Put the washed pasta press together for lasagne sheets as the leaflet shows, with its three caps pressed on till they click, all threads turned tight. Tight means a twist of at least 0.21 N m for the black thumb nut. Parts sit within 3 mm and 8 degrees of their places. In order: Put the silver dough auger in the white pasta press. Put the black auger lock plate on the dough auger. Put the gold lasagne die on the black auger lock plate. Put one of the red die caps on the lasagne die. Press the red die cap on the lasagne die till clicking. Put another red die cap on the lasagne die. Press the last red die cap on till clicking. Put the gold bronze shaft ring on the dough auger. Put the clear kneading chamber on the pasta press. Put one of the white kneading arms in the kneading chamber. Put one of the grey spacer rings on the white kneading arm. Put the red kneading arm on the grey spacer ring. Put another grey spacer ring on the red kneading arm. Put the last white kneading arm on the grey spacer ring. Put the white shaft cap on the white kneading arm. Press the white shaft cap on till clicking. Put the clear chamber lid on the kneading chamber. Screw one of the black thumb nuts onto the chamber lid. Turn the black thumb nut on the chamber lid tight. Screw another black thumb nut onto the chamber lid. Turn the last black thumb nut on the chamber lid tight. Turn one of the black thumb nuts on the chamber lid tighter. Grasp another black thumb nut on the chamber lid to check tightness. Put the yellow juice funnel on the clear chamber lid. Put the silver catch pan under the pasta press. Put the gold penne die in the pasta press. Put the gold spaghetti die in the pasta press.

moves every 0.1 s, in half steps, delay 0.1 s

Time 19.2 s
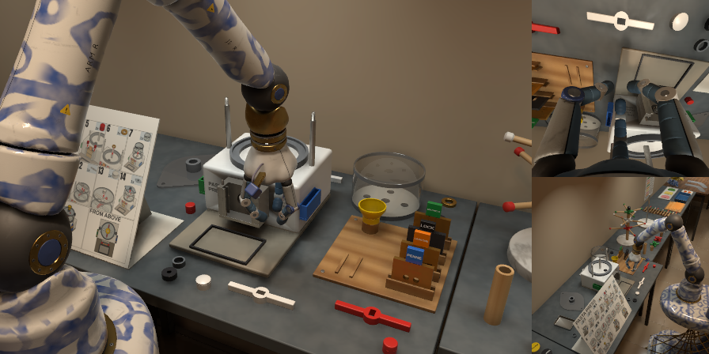C529 R500627450505599511439494579024t500480647i517510646m482511646e450508404

R607490472498558507500
R608492474498560507500
R609492475496560505500
R608494476496558505500
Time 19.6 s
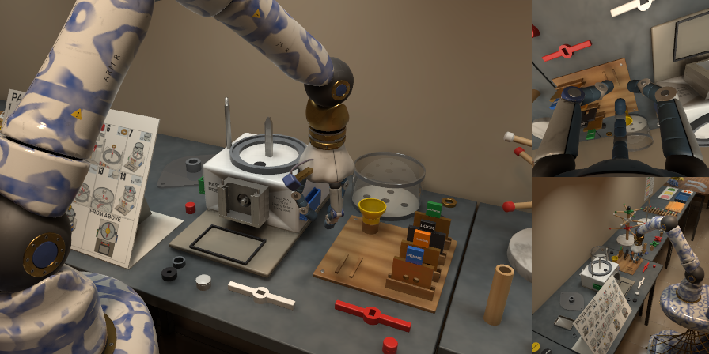C529 R525624443503600506483494598024t500480647i518510647m482510646e463517409

R608494476496558505500
R610496472495560504500
R605498473495558504500
R591500474497550502500
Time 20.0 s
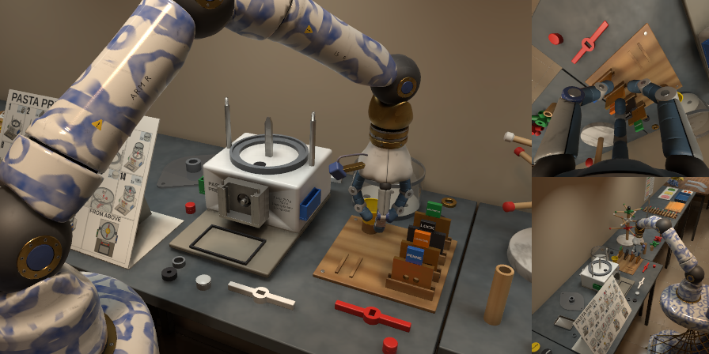C529 R548623438500600502526498597024t500480647i518510647m482510646e476529412

R573502477497540502500
R550502483497526500500
R530502490499514498500
R512500496
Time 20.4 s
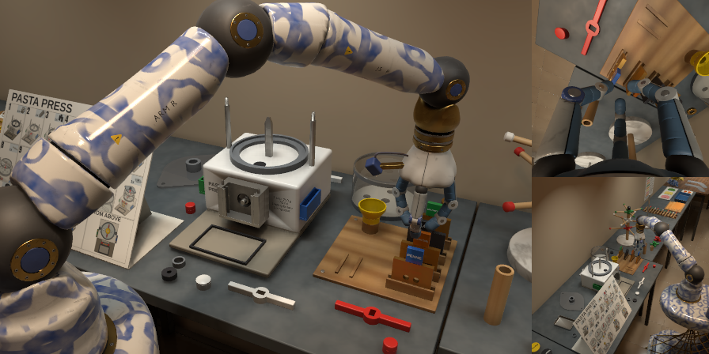C529 R559624434500600500546500589024t500480647i518510647m482510646e484539411

R503500498502502499500
R500500500
hold
B501500500
B507499500
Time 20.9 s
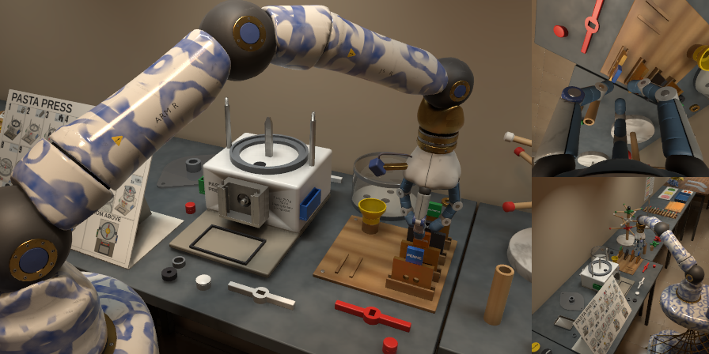C529 R560624434500600501547499589024t500480647i518510647m482510646e485539411

B516497500
B526494500
B532493499
B536492499
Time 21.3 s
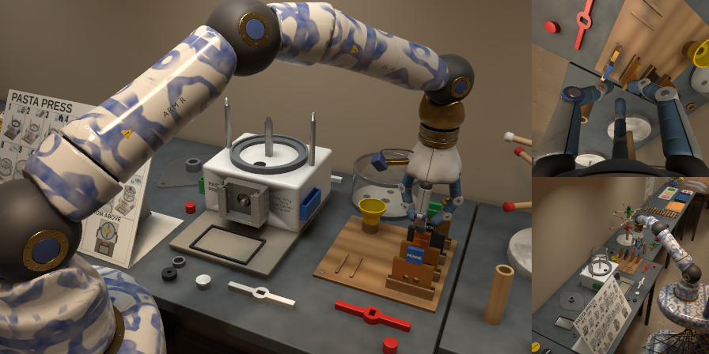C529 R563624441500600501546499589024t500480647i518510647m482510646e489539420

B536493499
B533494500
B526495500
B517496500
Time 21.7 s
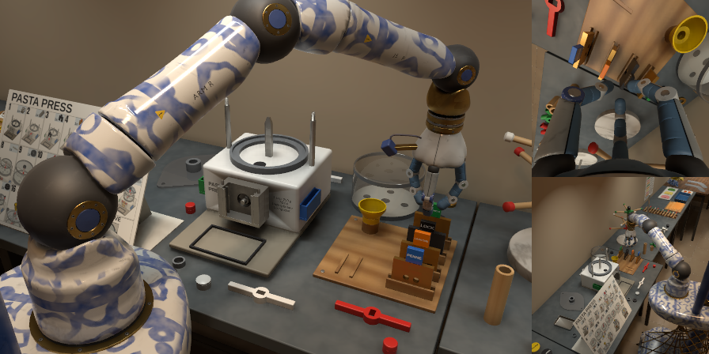C529 R569624454500600501547500588024t500480647i518510647m482510646e495539433

hold
hold
hold
hold
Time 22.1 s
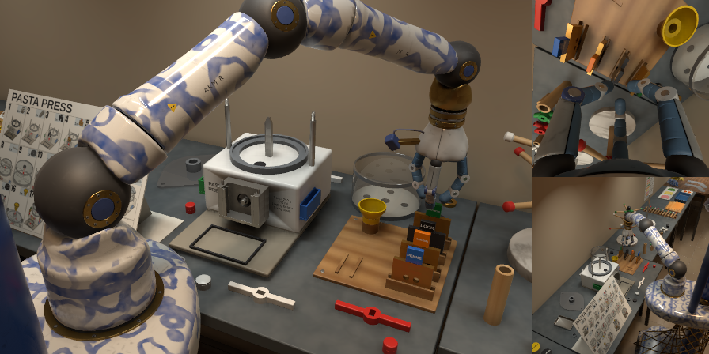C529 R571624457500600501547500588024t500480647i518510647m482510646e496539434

hold
hold
hold
R500508500
